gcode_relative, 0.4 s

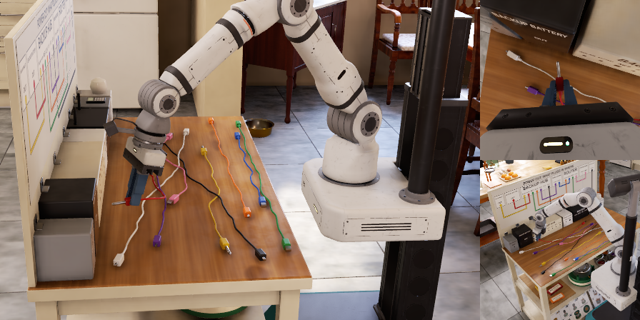R 622 300 838, 26 11 -96, 39 -92 0, 14. Base. Camera 555 1654 1471, -11 -92 -37, -99 11 3

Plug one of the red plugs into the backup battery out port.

G91 G1 X-0.5 Y45.5 Z-7.1 A0.1 B-0.3 C-14.9 S0.0
